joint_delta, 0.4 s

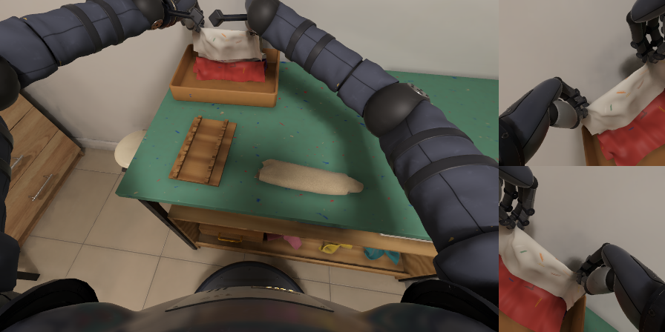R joints 77 7 -67 61 16 -57 57, 793 -7 929, 48 2 -88, 87 5 48, 0, tips 14 46 122, 18 57 126, 4 53 125, -12 48 122, -27 50 110. L joints 94 29 -101 63 55 -25 46, 811 155 930, 47 -12 -88, -84 23 -48, 0, tips 15 -46 122, 23 -56 126, 5 -52 125, -13 -47 122, -28 -49 109. Torso joints 564. Base. Head 0 58. Camera 119 0 1261, 53 0 -85, 0 -100 0

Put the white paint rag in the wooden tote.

R479516502552508462509500t505524488i502479491m501492496r500500500l500500500 L494528498556482474530500t504476487i496520491m500509495r500500500l500500500 B500500500 E501500
